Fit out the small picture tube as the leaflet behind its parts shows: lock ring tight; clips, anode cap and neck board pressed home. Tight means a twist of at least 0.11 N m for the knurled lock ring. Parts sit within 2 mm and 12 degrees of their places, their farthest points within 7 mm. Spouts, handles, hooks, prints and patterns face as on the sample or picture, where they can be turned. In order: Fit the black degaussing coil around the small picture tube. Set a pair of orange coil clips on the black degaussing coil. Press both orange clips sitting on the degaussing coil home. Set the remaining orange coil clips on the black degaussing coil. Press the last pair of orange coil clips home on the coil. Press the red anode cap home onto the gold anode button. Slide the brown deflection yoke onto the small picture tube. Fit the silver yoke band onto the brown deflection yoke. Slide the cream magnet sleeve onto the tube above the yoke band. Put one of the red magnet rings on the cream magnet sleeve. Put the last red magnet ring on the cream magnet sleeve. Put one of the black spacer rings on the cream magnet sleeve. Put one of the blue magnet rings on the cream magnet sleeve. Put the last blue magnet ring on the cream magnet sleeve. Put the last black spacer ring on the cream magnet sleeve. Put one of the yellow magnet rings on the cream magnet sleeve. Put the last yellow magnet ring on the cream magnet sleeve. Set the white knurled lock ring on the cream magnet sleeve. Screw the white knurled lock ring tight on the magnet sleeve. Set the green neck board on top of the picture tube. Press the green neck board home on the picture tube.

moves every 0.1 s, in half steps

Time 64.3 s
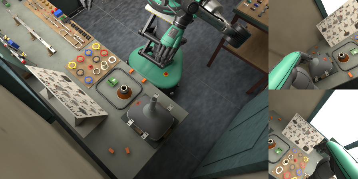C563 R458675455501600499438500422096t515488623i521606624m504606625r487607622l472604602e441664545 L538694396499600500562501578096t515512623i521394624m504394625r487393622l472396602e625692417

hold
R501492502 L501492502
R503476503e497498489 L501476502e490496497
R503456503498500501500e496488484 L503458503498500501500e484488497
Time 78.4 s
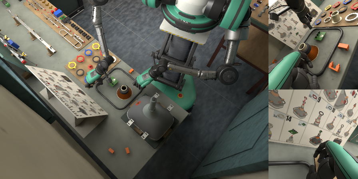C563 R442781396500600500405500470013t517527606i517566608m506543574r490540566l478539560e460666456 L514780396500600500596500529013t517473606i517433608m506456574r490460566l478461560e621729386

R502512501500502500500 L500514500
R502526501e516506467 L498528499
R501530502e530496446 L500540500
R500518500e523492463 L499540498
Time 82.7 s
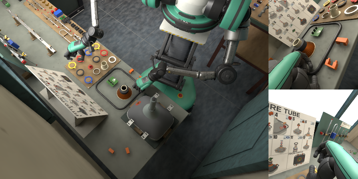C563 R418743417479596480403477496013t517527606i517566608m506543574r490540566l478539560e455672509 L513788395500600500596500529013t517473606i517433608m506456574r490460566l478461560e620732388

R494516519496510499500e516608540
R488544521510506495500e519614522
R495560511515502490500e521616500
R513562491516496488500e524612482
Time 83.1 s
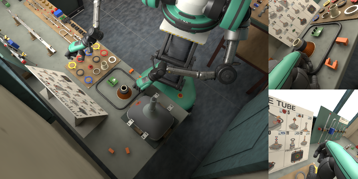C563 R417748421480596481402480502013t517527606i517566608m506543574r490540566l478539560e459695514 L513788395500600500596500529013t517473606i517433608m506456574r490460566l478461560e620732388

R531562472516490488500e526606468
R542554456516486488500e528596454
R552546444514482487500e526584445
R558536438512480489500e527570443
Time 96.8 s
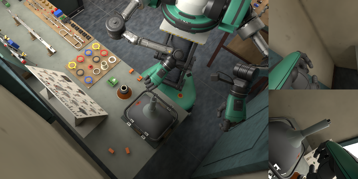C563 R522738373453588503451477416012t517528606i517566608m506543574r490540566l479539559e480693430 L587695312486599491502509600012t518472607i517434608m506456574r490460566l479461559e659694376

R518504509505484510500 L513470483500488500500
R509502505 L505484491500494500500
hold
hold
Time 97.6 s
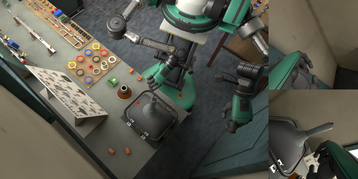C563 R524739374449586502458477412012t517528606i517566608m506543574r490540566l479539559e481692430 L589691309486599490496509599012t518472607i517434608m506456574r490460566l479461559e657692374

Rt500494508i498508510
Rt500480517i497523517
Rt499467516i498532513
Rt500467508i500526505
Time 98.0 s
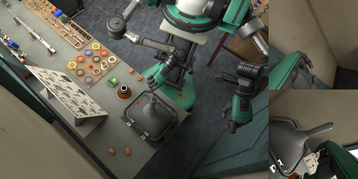C563 R524739374449586502458477412052t517502625i514595625m506544574r490540566l479539559e481692430 L589691309486599490496509599012t518472607i517434608m506456574r490460566l479461559e657692374

Rt498479501i501516499
Rt498491498
hold
hold
hold
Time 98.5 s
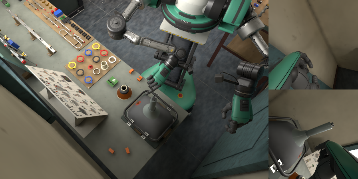C563 R524739374449586502458477412071t515488623i515604624m506544574r490540566l479539559e481692430 L589691309486599490496509599012t518472607i517434608m506456574r490460566l479461559e657692374

hold
Li500499501
Lt500505506i498493509
Lt501519516i497478516
Lt500531517i498470515
Lt498532509i500471505
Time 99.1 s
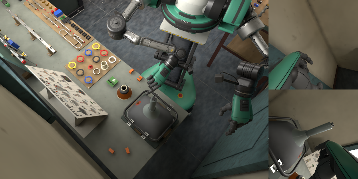C563 R524739374449586502458477412071t515488623i515604624m506544574r490540566l479539559e481692430 L589691309486599490496509599041t518489622i514412625m506456574r490460566l479461559e657692374

Lt497523501i501483499
hold
hold
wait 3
B500501499
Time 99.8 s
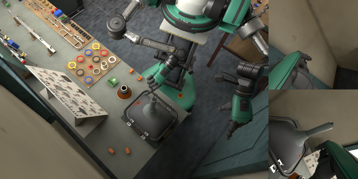C563 R524739374449586502458477412071t515488623i515604624m506544574r490540566l479539559e481692430 L589691309486599490496509599072t515512623i515395624m506456574r490460566l479461559e657692374

B499503493
B499507484
B498511474
B497515464
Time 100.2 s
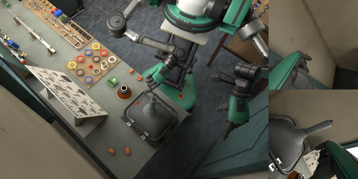C563 R523739376449586503456477413071t515488623i515604624m506544574r490540566l479539559e482692433 L586690309486599491499509600072t515512623i515395624m506456574r490460566l479461559e656692370

B496519455
B496523447
B495527439
B495529432
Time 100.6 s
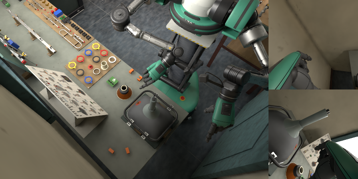C563 R519739382450586510445477420071t515488623i515604624m506544574r490540566l479539559e486692445 L572691307485599493513509599072t515512623i515395624m506456574r490460566l479461559e649692358

B495532426
B495533422
B495535418
B495536416
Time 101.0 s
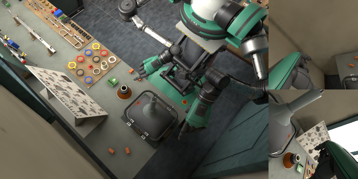C563 R513739394454586522427477436071t515488623i515604624m506544574r490540566l479539559e496692462 L547691308484599496536509593072t515512623i515395624m506456574r490460566l479461559e635692341

B494537415
B494537415
B495537415
B495536417
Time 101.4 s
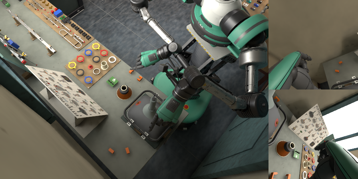C563 R511739407461586532413477455071t515488623i515604624m506544574r490540566l479539559e510692477 L523690316483599500558509581072t515512623i515395624m506456574r490460566l479461559e616692325

B495534421
B495531426
B495529432
B495526438
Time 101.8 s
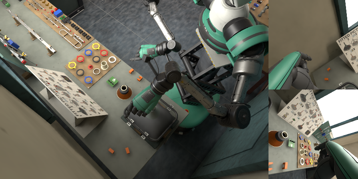C563 R511739418469586540406477475071t515488623i515604624m506544574r490540566l479539559e526692487 L503691327484599504574509567072t515512623i515395624m506456574r490460566l479461559e597692317

B496523446
B497520454
B497516463
B497512472
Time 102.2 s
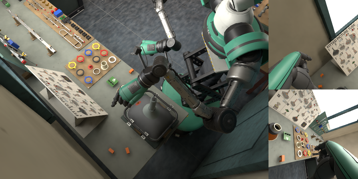C563 R513739426474586544403477488071t515488623i515604624m506544574r490540566l479539559e537692492 L492691336485599506582509556072t515512623i515395624m506456574r490460566l479461559e583692313

B498507482
B499504492
hold
hold
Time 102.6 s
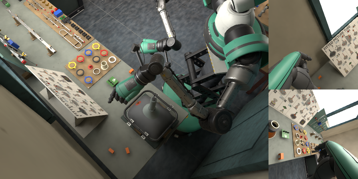C563 R513739427476586545403477492071t515488623i515604624m506544574r490540566l479539559e539692492 L490691339485599507584509553072t515512623i515395624m506456574r490460566l479461559e580692312

hold
hold
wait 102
R501508496502496501500t500506502i500498501 L496512493500494500500t500494501i500502500
R500516492506492500500t500513501i500493501 L492528483502486501500t500488501i500507501
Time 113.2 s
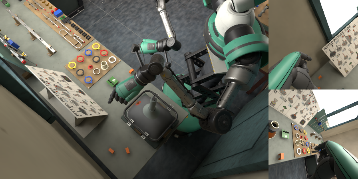C563 R513739427475586545403477491070t515489623i515604624m506544574r490540566l479539559e539692492 L490691338485599507583509554070t515511623i515396624m506456574r490460566l479461559e580693312

R501526488510486501500t500516501i500488501 L485548473502478501500t500484501i500512501
R500534485512482501500t500512500i500487500 L480564463503470503500t500487500i500515501
R503540484515480500500t500510500i500488500 L477576456503464503500t500487500i500514500
R501540482515478500500t500512500i500488500 L481580451503462503500t499486500i500513500
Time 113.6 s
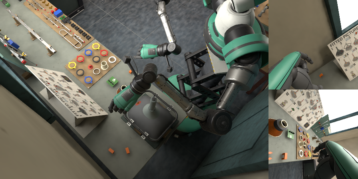C563 R513746425470582549405478478045t515506624i515588625m506544574r490540566l479539559e539694489 L486704331482598506571509570044t516493624i515412625m506456574r490460566l479461559e582697313

R503540482516478503500t500512500i500487500 L485582450503462503500t500492500i500512500
R503542482516478503500t500505500i500494500 L492584450503460503500t500495500i500506500
R503542484515480500500t502522496i502478496m500500498r500500498l500500498e500502479 L498584449503460503500t500497500i500505500
R501542482515478500500t500501500i500498500m500500501r501500500l500500501 L500584448503460503500
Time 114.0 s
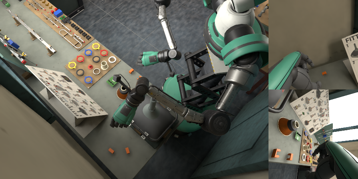C563 R513753421462576553409481463029t515516624i515577625m506544574r490540566l479539559e539695485 L484719321479598504551508585030t515484624i515423625m506456574r490460566l479461559e583702314

R501540484515478500500t500503500i500495500m500500501r500501500l500500501 L505584447503462503500t500497500i500504500e507518504
R503542482515478500500t499492501i499508501m500500501r500500501 L509584448503462503500t501481496i502520496m500500498r500500498l500500499e507518504
R503540484514480502500 L513584449503460503500t500495499i500505499m500500499r500500501l501500500e504522507
R503542484514478502500 L515588456503460503500t500504501i500495501m500500501r500500501e499528512
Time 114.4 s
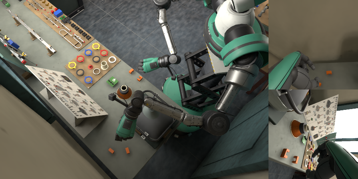C563 R513762418454571554416486448023t515520624i516572625m506544574r490540566l479539560e540696481 L484736310477597500526506596013t515473623i516435624m506456573r490460565l478461559e585707315

R501542484515478500500 L516588461503460503500i499488502m500500501l500500501e497528516
R501540484515478500500e506520485 L518590468504462501500t500506501e496528520
R501540484515480500500e510530493 L522590475504462501500e494530521
R503542484514478502500e513538498 L526592482501462502500e493532525
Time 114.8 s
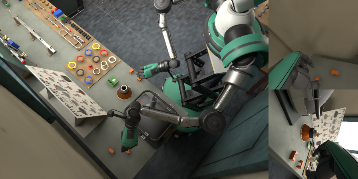C563 R513771414445564554426493433026t515518624i515575625m506544574r490540566l479539560e541700478 L488757302476597496495502600026t515481624i515425625m506456574r490460566l478461560e584713319

R503538484514480502500e515538500 L525588486501464502500e493530525
R501534488512482501500e514536502 L522576488503468503500
R501528490510486501500e512530503 L517558490502476501500
R500518494506490500500e507520504 L512536495502484501500
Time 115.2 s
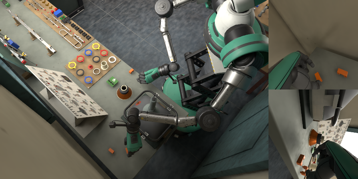C563 R513778411438559552435498424026t515518624i515575625m506544574r490540566l479539560e544708478 L492772299475597493474500597026t515481624i515425625m506456574r490460566l478461560e583718323

R501508496502494501500e503510503 L505518497500492500500
L502506501
hold
hold
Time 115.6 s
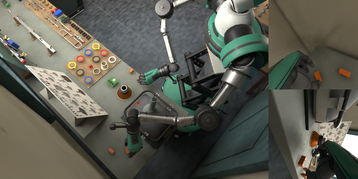C563 R513779410436557551437499422026t515518624i515575625m506544574r490540566l479539560e544709478 L493776299476597492469500595026t515481624i515425625m506456574r490460566l478461560e582719324

hold
hold
R501514502502500499500e509518505 L499512502
R501530504e518536509 L497526503502498501500
R501536504e522544511 L497532503
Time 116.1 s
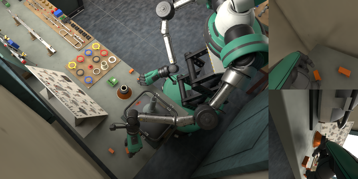C563 R513782411436557552437501422026t515518624i515575625m506544574r490540566l479539560e546712479 L493778299476597492469500595026t515481624i515425625m506456574r490460566l478461560e581719325

R499530502e521538508 L499528502
R500518500e515524506 L502516501
L502506501
R502500501 L500500500
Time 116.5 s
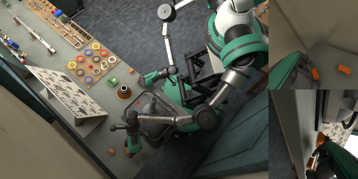C563 R513786411436557552437501422026t515518624i515575625m506544574r490540566l479539560e549718480 L493782299475597492468499595026t515481624i515425625m506456574r490460566l478461560e581720327

hold
hold
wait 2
L501498502
hold
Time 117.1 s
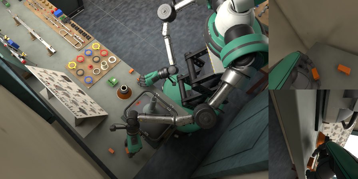C563 R513787411436557551437501422026t515518624i515575625m506544574r490540566l479539560e549718480 L493782300475597492468499595026t515481624i515425625m506456574r490460566l478461560e581720327

L500500500
hold
hold
Rt500506500i500496500 Lt500494500i500505500
Rt500512500i500490500 Lt500488500i500511500
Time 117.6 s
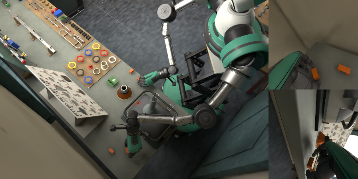C563 R513787411436557551437500422025t515519624i515574625m506544574r490540566l479539560e549718480 L493782299476597492468499595025t515480624i515426625m506456574r490460566l478461560e581720327

Rt500512500i500490500 Lt500488500i500511500
Rt500510500i500490500 Lt500495500i500506500
Rt500500499i500499500l500500499 Lt500497499i500504499r500500499l501500499
Rt501504498i501495498m500500498r500500498l500500498 Lt500493497i501508497m500500497r500500497l501500497
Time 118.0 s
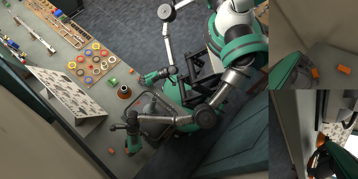C563 R513787411436557551437500422014t515527625i515568626m506543574r490540566l479539560e549718480 L493782299475597492468499595015t515474625i515432626m507456574r490460566l478461560e581720327

Rt502509497i502491497m500500497r500500497l501500497 Lt501490497i502510497
Rt501509498m500500497r500500497 Lm500500497r500500497l501500497
R500492500t501511498i501490498m500500497r500500497l501501497 L499492502t501488498i501511498m500500497r500500497l500500498
R500482500498500499500m500500497r500500497 L499478502500502500500t501488497m500500497r500500497l500500498
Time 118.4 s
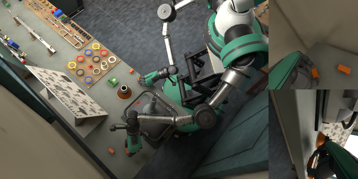C563 R513787411436557551437500422014t515527624i516567625m506544571r490540563l479539557e549717480 L493782299476597492468499595014t515473624i516433625m507456571r490460563l479461556e581720327

R499470502492504498500m500500497r500500497l500500498 L499456504500510500500m500500497r500500497l500500498
R501462504483510495500m500500497r500500497l500500498 L496438505500520500500t501489497m500500497r500500497l500499498
R504460507476514491500 L493420510500528500500
R505460510474516490500m500500497r500501497l500501498 L492408514500534500500i502512497m500500497r500499498l500499498
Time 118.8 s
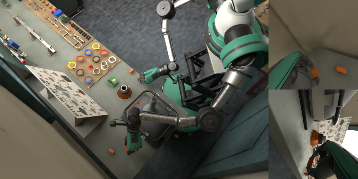C563 R514780412441565548433495426013t515528624i515568625m506544567r490540559l479540554e548716485 L492770301475597495480500598013t515472624i515432626m507456567r490460559l479460553e584717322

R507460512474516490500e496490534 L491402516500536500500
R508460515474516490500t500509498m500500497l500501498e496490534 L493404519500536500500
R508460515474514490500m500501498r499501499e500492537 L493406525500538500500m500499498r499499499l500499499
R510460515474514490500e502496538 L497408532500538500500
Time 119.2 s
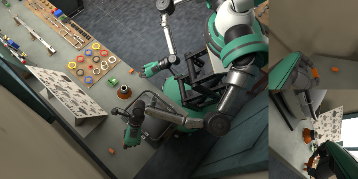C563 R516772414451577540425486436013t515527624i515568625m506544564r490541557l478541552e547714493 L490751305474597501506500600013t515473624i515433626m507456564r490459557l478459552e589711315

R510458515474516490500e504496537 L500408537502538501500e516462473
R512458516474516490500m500501499r500501499l500501499e506496537 L502412544502538501500r500499499
R511458518474516490500 L505412549500538500500
R513458520474516490500 L506414552500538500500
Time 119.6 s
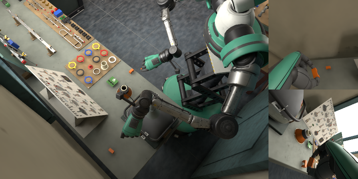C563 R518764417461587529417480448014t515527624i515568625m506545563r490542556l478542551e549713500 L491732315475597508533500594014t515473624i515433626m507455563r490458556l478458551e591704310

R514454523474514490500 L507414548500536500500
R518448526474514490500 L508412546502536501500
R519446528476514491500 L509414542502536499500
R519450528479512492500e510488538 L510422536501532498500
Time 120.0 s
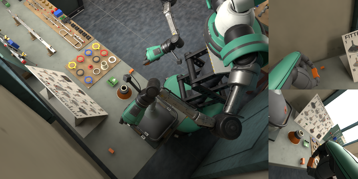C563 R522754422469594516411477461014t515527624i515568625m506545563r490542556l478542551e552712510 L493714324479597514556500583014t515473624i515433626m507455563r490458556l478458551e592699308

R516458523485510494500e506486531 L509440527500524500500
R511470518491506495500 L505458518500518500500
R507482510495504496500 L502476509502510501500
L501490504
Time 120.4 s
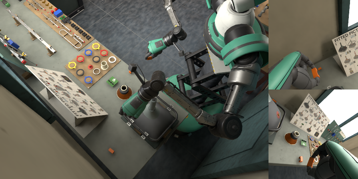C563 R525747425473596509408477467014t515527624i515568625m506545563r490542556l478542551e553710515 L494705329481597517567500574014t515473624i515433626m507455563r490458556l478458551e590697308

hold
L500500500500500500500
hold
B500499502
B501497508
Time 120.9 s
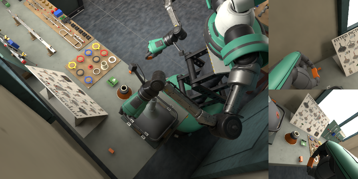C563 R525747425473596509408478467014t515527624i515568625m506545563r490542556l478542551e553710515 L494705329481597517567500574014t515473624i515433626m507455563r490458556l478458551e591697308

B502492518
B503488528
B503484538
B505481547
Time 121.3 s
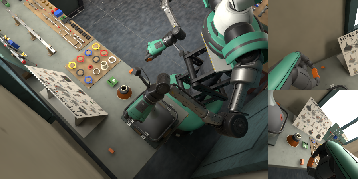C563 R524747422473596507411478461014t515527624i515568625m506545563r490542556l478542551e545710513 L500705324480597516561500579014t515473624i515433626m507455563r490458556l478458551e598697310

B506477556
B507474563
B507471569
L499498502 B508469575
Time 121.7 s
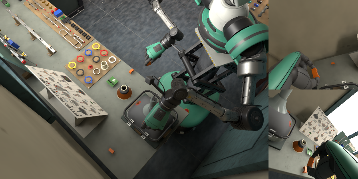C563 R523747414472596502419478446014t515527624i515568625m506545563r490542556l478542551e528710508 L517705314477597512546500589014t515473624i515433626m507455563r490458556l478458551e615697317

B509467580
B510466583
B510465585
B510464586
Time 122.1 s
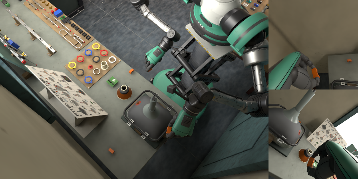C563 R524747405472596496434477428014t515527624i515568625m506545563r490542556l478542551e507710497 L541705305475597506525500597014t515473624i515433626m507455563r490458556l478458551e636697332

B510464585
B510465584
B510467581
B509468578
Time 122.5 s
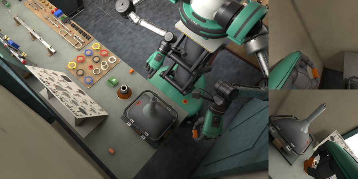C563 R526747395474596489453477415014t515527624i515568625m506545563r490542556l478542551e488710480 L568704303474597500501500600014t515473624i515433626m507455563r490458556l478458551e653697351

B508470572
B507473567
B507476559
B506478552
